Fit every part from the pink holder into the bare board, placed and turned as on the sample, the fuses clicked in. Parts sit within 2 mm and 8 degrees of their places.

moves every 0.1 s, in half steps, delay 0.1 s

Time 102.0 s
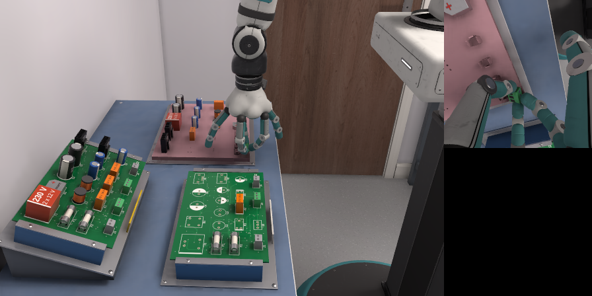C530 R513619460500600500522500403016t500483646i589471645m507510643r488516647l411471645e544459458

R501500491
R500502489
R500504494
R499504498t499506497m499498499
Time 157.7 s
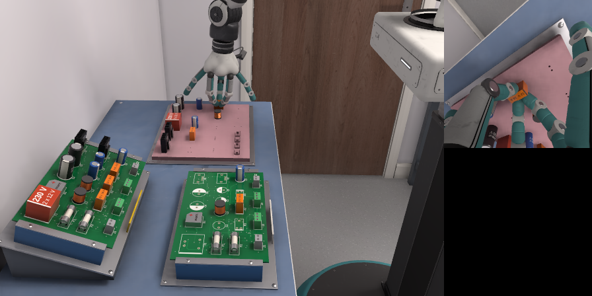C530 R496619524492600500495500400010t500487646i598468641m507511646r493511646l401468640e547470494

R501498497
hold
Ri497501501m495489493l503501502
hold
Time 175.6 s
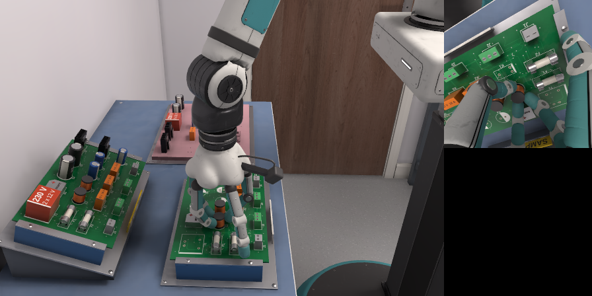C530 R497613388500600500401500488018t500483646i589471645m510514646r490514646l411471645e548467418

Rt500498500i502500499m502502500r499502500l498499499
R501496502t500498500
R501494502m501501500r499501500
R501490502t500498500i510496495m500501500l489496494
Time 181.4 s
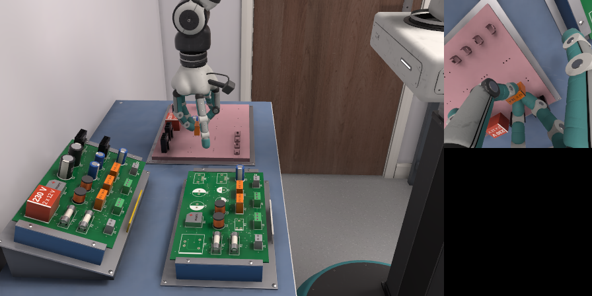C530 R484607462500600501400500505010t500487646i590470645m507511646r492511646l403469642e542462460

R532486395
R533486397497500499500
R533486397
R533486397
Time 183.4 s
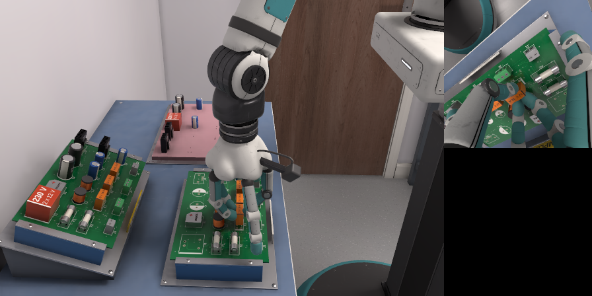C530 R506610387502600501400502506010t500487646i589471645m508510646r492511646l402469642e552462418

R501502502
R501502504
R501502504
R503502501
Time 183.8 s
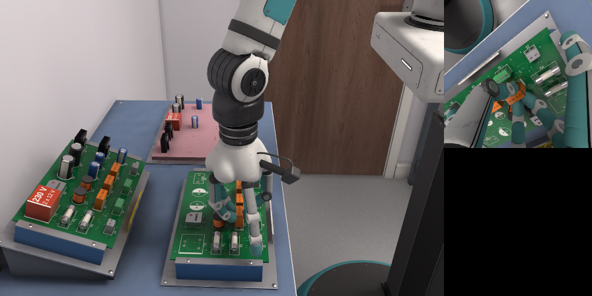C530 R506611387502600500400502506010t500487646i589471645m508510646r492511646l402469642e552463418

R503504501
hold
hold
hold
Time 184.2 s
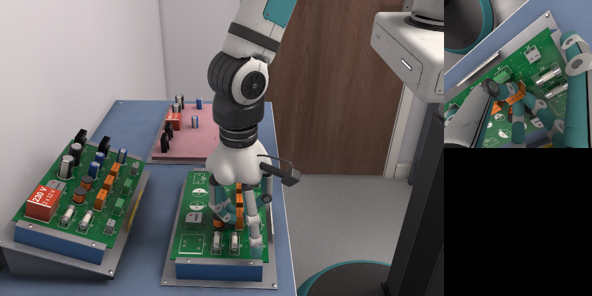C530 R506612387502600501400501506010t500487646i589471645m508510646r492511646l402469642e552463418

R503500501t500507496m498494497r502495497l499500499
Rt500501500m500499500r500499500l499500500
R501500502t500499500m500501500r500501500
Rm501501500r499501500
Rt500500499
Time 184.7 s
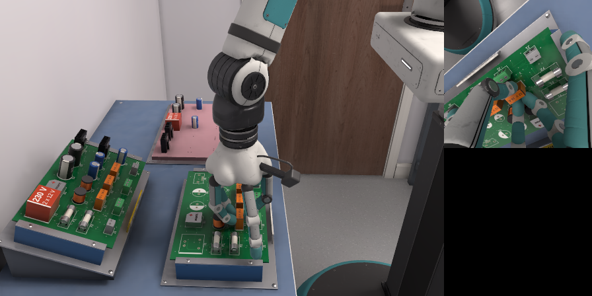C530 R505612387501600500400501506013t500485647i589471645m508512647r492512646l403469642e551464418

R503498503t500499499m501501499r499501499l501500501
Rm501501499
R503496503m501501500r499501500l501500501
R501494502l499500500
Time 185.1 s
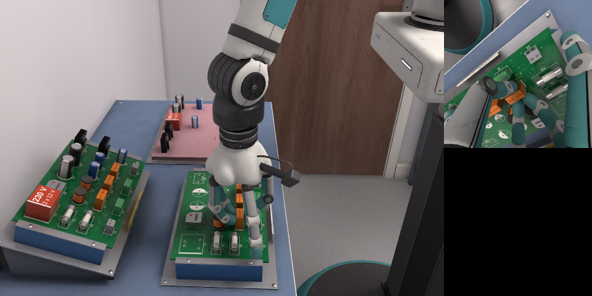C530 R506612387502600500400502506015t500484646i589471645m509513646r491513645l403469642e551464418

R501490504t500497501i511497494m502502501r498502501l493497495
R501474513500498500500t500496501i513496492m502503501r498502501
R498460527500492500500i513496492r498502501l493497494
R491462559500480500500i512496492l495498496
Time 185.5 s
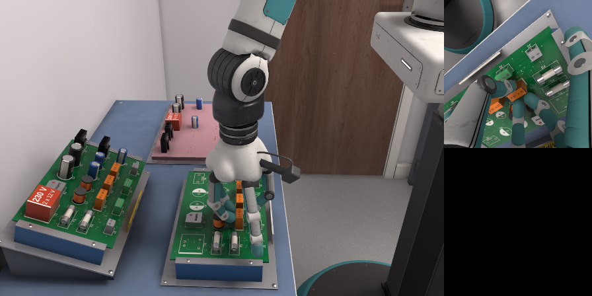C530 R506610388502600501400502505020t500482647i596469641m510514646r490515646l398467639e552462419

R486474589500472500500i509497494m501501500l496499497
R483488604500468500500i508497494l495499496
R484500607500464500500i505498495l496499496
R485504609501464502500l496499497
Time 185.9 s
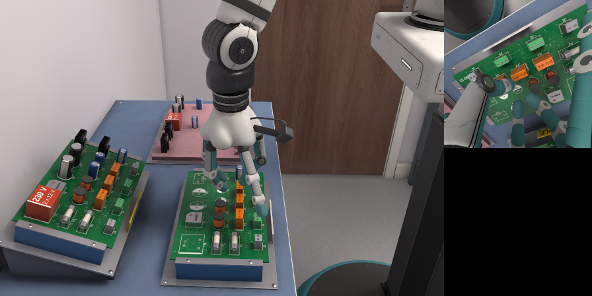C530 R502604408502600500402502483023t500480647i610464632m512516647r489516646l393465635e552456432

R485504609501464502500
R482502608500464500500i504499496
R483504610502464499500i504499496l496499497
R483504610503464501500l496499496
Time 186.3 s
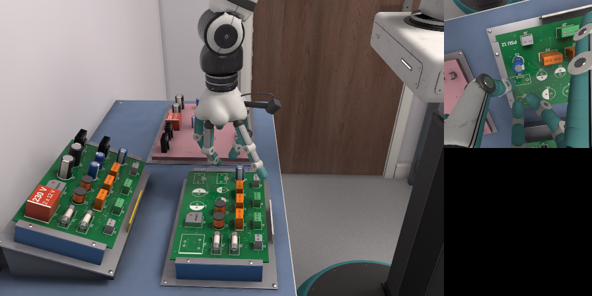C530 R498605431501600500410501457023t500480647i609464632m512516647r489516646l392465634e549456444

R484504607501464502500l496499496
R484504607501464502500l497499497
R483504610501464502500l498499498
R483504610500464500500
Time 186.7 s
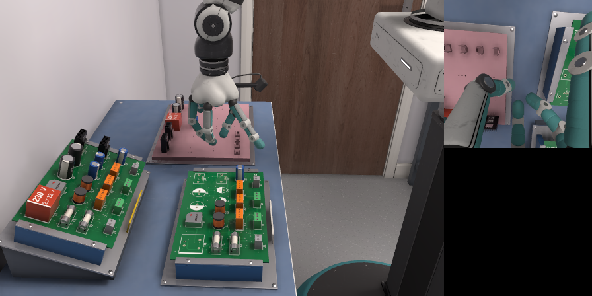C530 R494607455500600500425500434023t500480647i609465633m512516647r489516646l388464630e546457457

R482504608502464499500
R484504607503464501500
R484502607501464502500
R483504610500464500500
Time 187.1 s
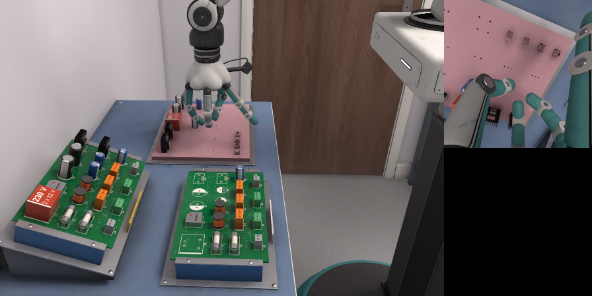C530 R490608476500600500443500418023t500480647i609465633m512516647r489516646l388464629e545460466

R483504610502464499500
R482504608503464501500
R483504605501466502500
R483504605500466500500
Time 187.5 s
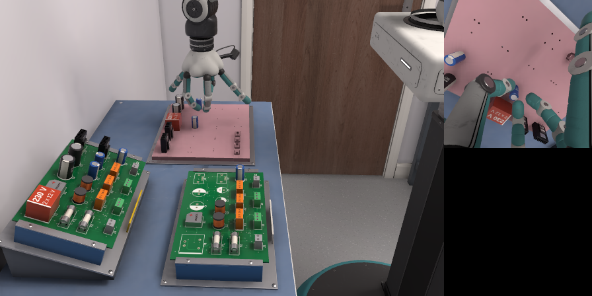C530 R485609502500600500470500405023t500480647i609465633m512516647r489516646l388464629e543467481

R484506601500466500500
R487510582500472500500
R494512561503480501500
R497508531503490501500
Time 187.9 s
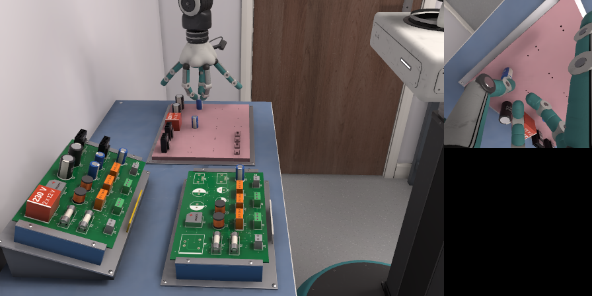C530 R482611522501600499492499400023t500480647i609465633m512516647r489516646l388464629e542474491

hold
R502498499
hold
hold
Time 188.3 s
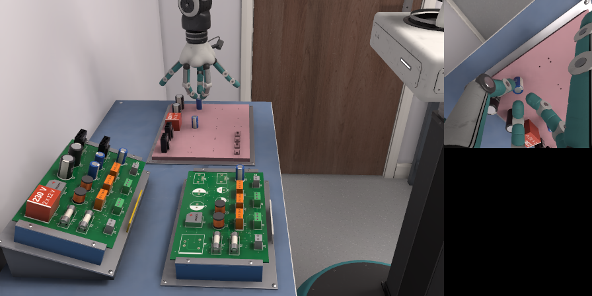C530 R481612525500600500495500400023t500480647i609465633m512516647r489516646l388464629e542475491

hold
R501498497
hold
R501498497
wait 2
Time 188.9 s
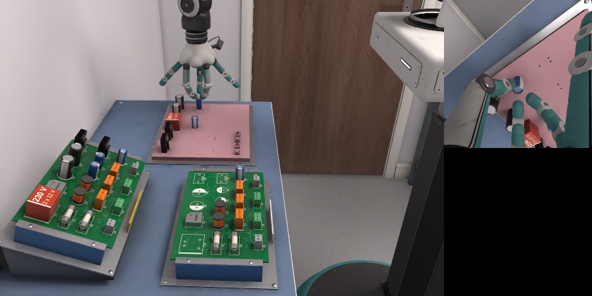C530 R481612524500600500495500400023t500480647i609465633m512516647r489516646l388464629e542475491

hold
R502510499
R502520499
R502522499
R502518499
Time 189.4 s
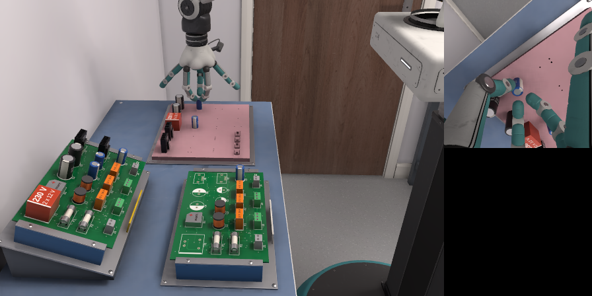C530 R481615524500600500495500400023t500480647i609465633m512516647r489516646l388464629e541477492

R502510499
hold
hold
Rt500502500m499498500r501499500
Rt500506500m497496500r503496500
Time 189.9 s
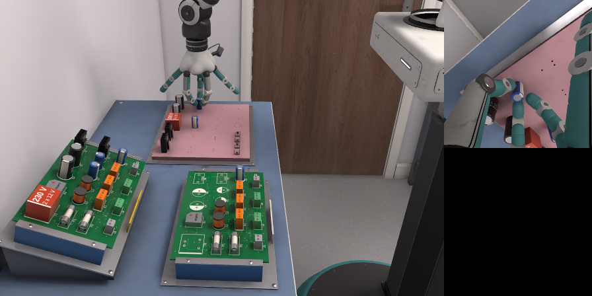C530 R481617524500600500495500400023t500480647i609465633m512516647r489516646l388464629e540478492

Rm497496500
Rt500506500m497495500r503496500
Rt500501500m497495500r500499500
Rt500504497m498497498r502497498
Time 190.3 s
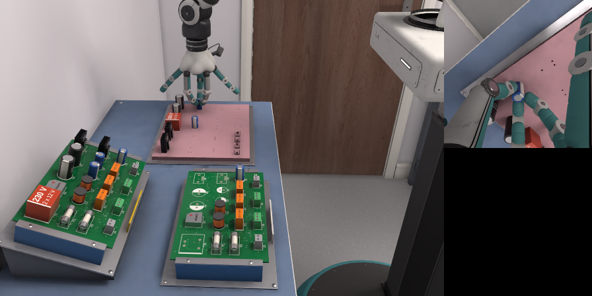C530 R481617524500600500495500400015t500485648i609465633m509513648r491513647l388464629e540478492

Rt500510494i501500499m495494495r505493495l504501503
Rt500514492i498501502m494492493r507490494l506502505
Rt500511494i495501504m495493495r505492495l506502505
Ri495502504l506502505
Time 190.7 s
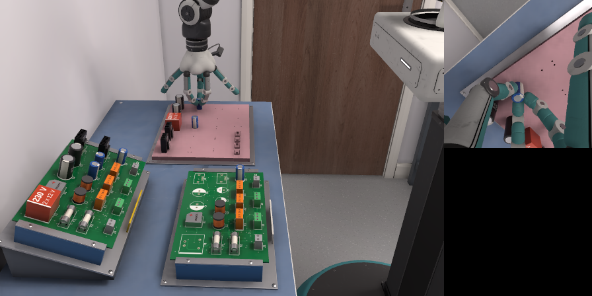C530 R481617524500600500495500400013t500486647i606466635m508512646r491512647l392465633e540478492

Ri495502504l506502505
Ri496501503l506502504
Ri496501503l506502504
R502494499t500511494i498500501m495493495r506492495l506502504
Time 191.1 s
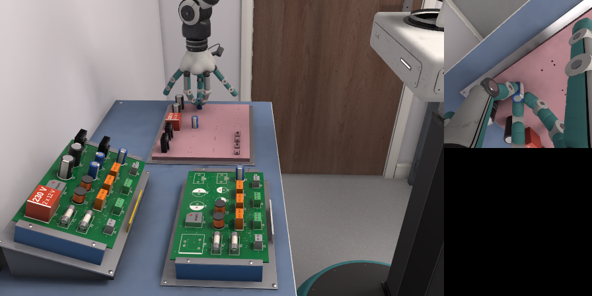C530 R481617524500600500495500400013t500486647i602467639m509512646r491512646l399467638e540478492

R501478497l507502504
R503460490m494492495l507502504
R508452460t500512494r506491495l507502504
R513456430t500512493i503499498r506491494l506502503
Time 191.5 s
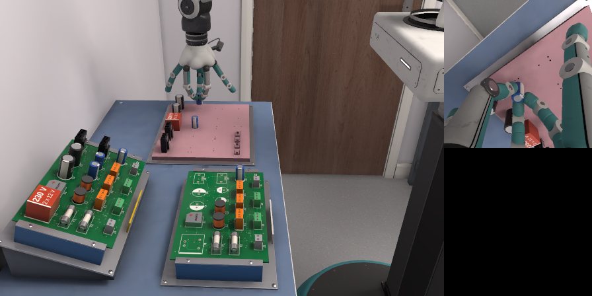C530 R482611521500600500495500400013t500486647i596468642m509512646r492512647l407470643e543472489

R514470409
R514484398t500512493m494491494r506490494
R516494393m493491494
R517498395498500501500
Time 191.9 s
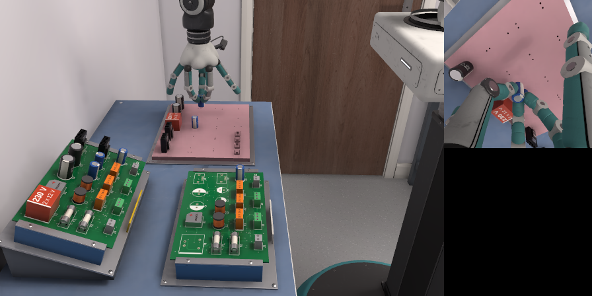C530 R485607499500600501495501400013t500486646i598468641m509512646r491512646l411471645e544464478

R517498395t500513493
R517498395r507489493
R517500395i501500499
R515498397t500513492m493490493
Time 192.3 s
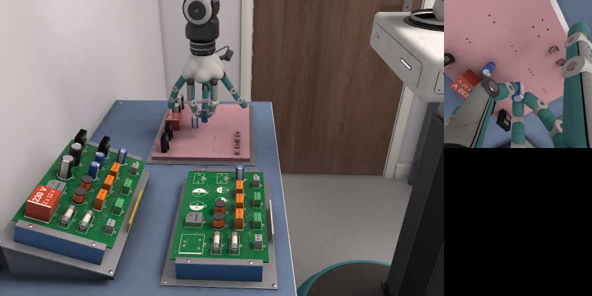C530 R488607476500600500495500400013t500486647i598468641m508512646r491512647l411471645e545460466

R517498396t500514492
R517498396
R515498397498502501500
R517498396
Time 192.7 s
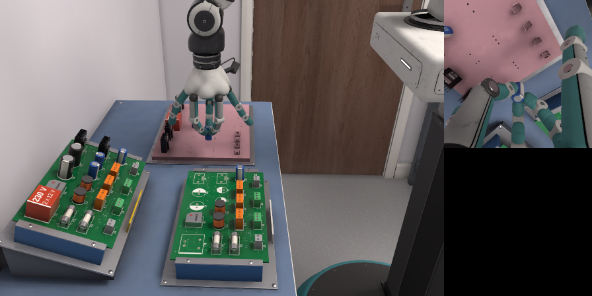C530 R491607456500600500495500400013t500486647i595469643m508512646r491512647l411471645e546458457

R515498395
R515498395
R515500397
R518500398498500501500
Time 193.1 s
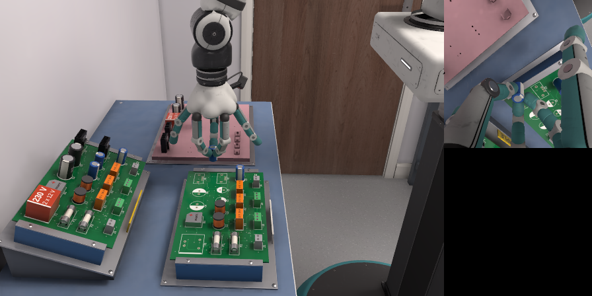C530 R494607430499600500494500400013t500486647i595469643m508512646r491512647l411471645e548457441

R516500399
R516500404
R512506422
R510508444
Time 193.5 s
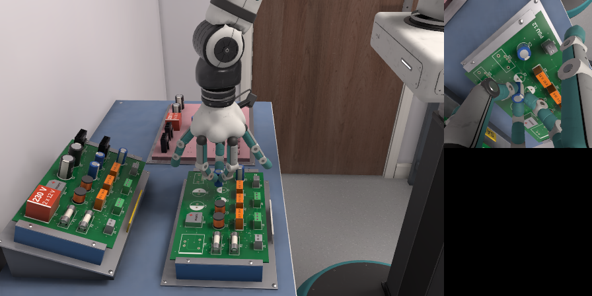C530 R497608409499600500494500400013t500486647i595469643m508512646r491512647l411471645e549459430

R506506472
hold
R503498501
R503496501498500501500
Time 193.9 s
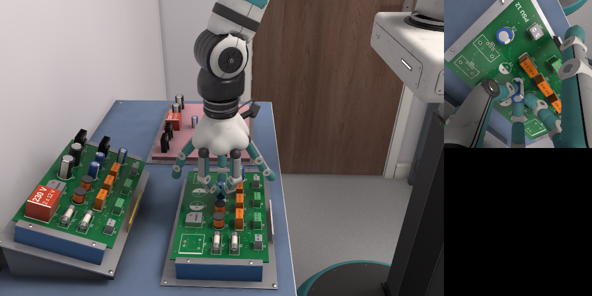C530 R498609405499600500494500400013t500486647i595469643m508512646r491512647l411471645e549460428

hold
Rr508488492
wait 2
R501498504
R500498506
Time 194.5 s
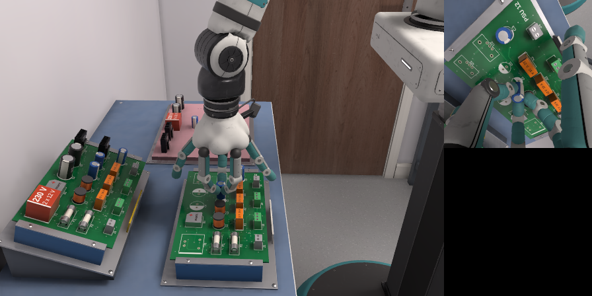C530 R498609405499600499494499400013t500486647i595469643m508512646r491512646l411471645e549460428

hold
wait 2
R503500501
R503502501501500502500
R503502501
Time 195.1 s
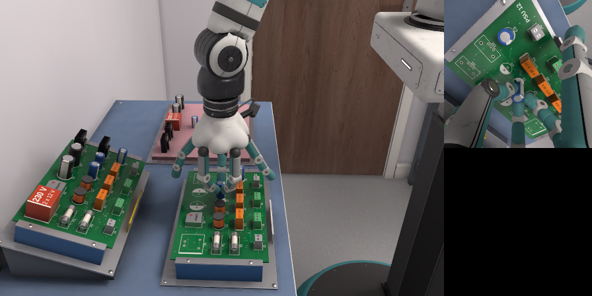C530 R498609406499600499494499400013t500486647i595469643m508512646r491512646l411471645e549460429

R503502501
R503502501
R501502502
R501504502
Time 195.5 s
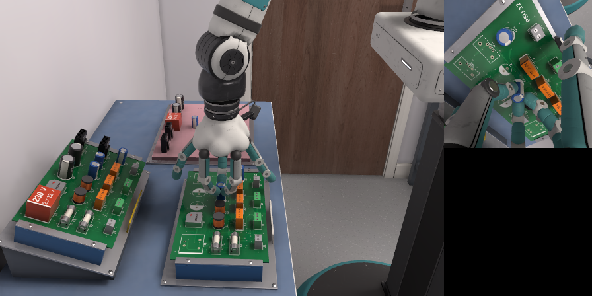C530 R498610406498600500494500400013t500486647i595469643m508512646r491512646l411471645e549461428

R503504503
hold
hold
R501498502
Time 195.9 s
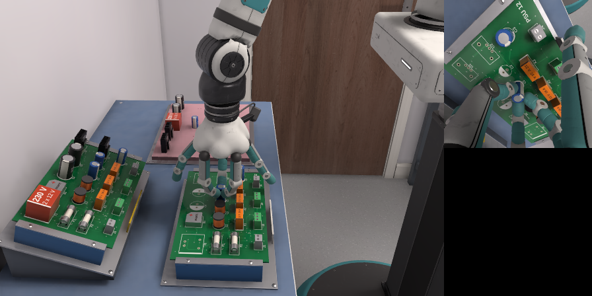C530 R498611406498600500494500400013t500486647i595469643m508512646r491512646l411471645e548461428

hold
Rt500510494i504499498m494493495r506491494
R503500501t500503498i501500499m498498498r502497498
R503502501t500499500i499500500m501500500r500501500
Ri499500501m500501500
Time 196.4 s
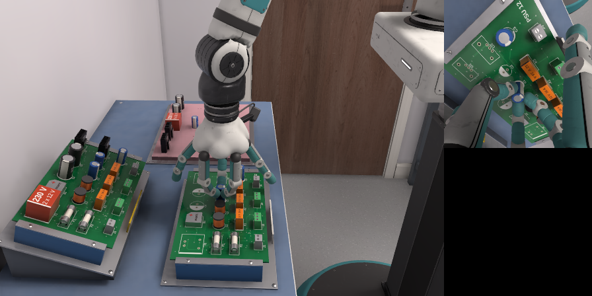C530 R498611406498600500494500400014t500485647i596469643m509512646r491513647l411471645e548461428

Rm500501500r499501500
Rt500499500m500501500
Rt500496500i502499499m502502500r498502500l496499498
Rt500495500i503499498m503503500r497503500
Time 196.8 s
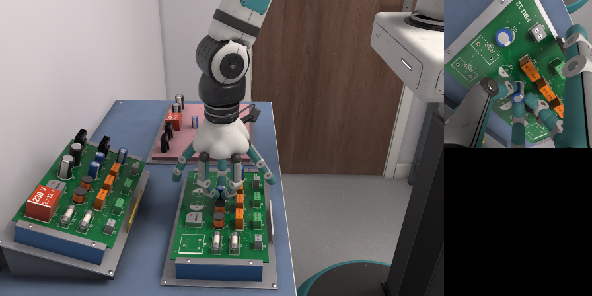C530 R498611406498600500494500400017t500484647i596469643m509514647r490514647l411471645e548462428

R501496502i504499497m502502500r498502500l494498497
R501494502t500499500i507498495r499501500l487496493
R501488502i512496491l485495490
R501474504500502500500i510497492l488496491
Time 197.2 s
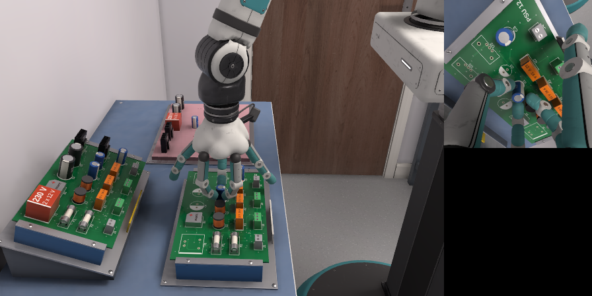C530 R498611406498600500494500400024t500480647i599468641m511516647r488516647l400467640e548461428

R499460513500506500500t500501500i511496490m500499500r501499500l491497492
R486458540500522500500i505499496l495498495
R471466567500540500500
R463484586500550500500l497499498
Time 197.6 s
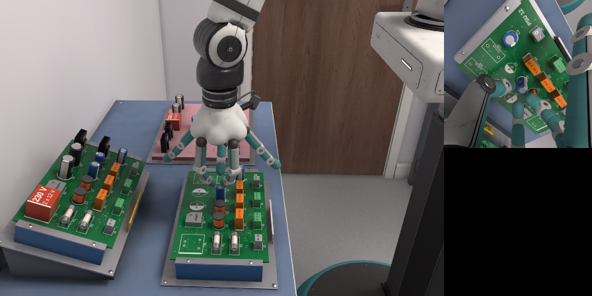C530 R495603411498600500482500402022t500481647i608465634m511515647r489516647l393465634e551457434

R459500591500554500500i504499496
R459508593500554500500i503499497l496499497
R461510593500554500500i503499497l495499496
R461512593500556500500i504498496
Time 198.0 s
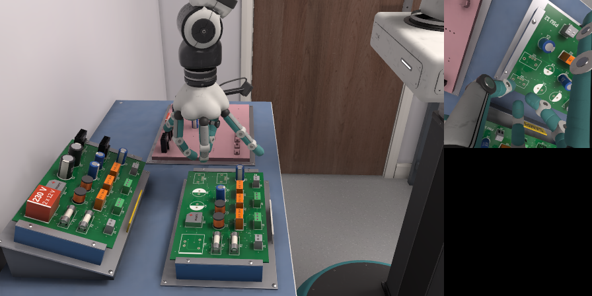C530 R486603431499600500445499417022t500481647i610465632m511515646r489515647l390464632e545459444

R460512595500556500500
R460512595500554500500i503499497
R459512593500554500500i501500499
R461512593500554500500
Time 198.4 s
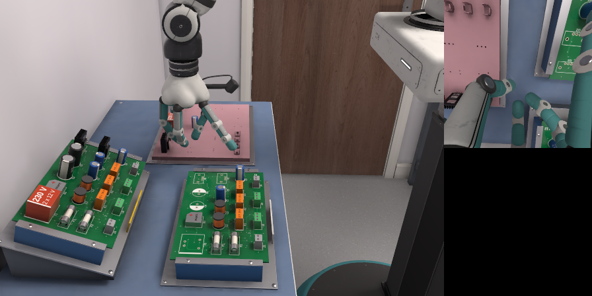C530 R478606449499600500418499442022t500481647i612463630m511515646r489515647l387464629e541463452

R461510593500554500500
R460510591500554500500i502499498
R463510587500552500500
R470508572502542499500
